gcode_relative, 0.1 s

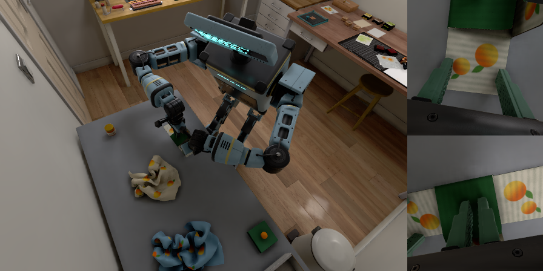R 459 -108 34, 1 0 -100, -25 -97 0, 9. L 475 -7 16, -12 -35 -93, -94 34 0, 55. Base. Camera 861 331 930, -45 -31 -84, -62 79 5

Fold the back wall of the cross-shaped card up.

T1 G91 G1 X-1.5 Y0.5 Z-5.0 A0.0 B0.0 C0.0 S9.6
T2 G91 G1 X0.0 Y0.0 Z0.0 A0.0 B0.0 C0.0 S56.2
